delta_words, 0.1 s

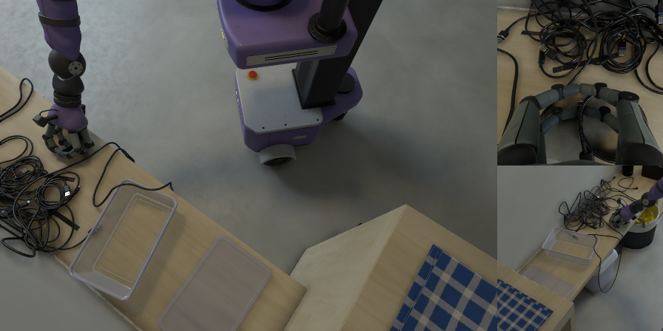R -488 773 317, -27 73 -63, -92 0 40, 0, tips 18 -6 133, 18 5 133, -18 13 130, -18 -11 131. Camera 787, 1 94 35, 100 -1 0

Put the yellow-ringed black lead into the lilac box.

R right 1 down 2 tipaway 0t500505495i500491493m500495497r500506497
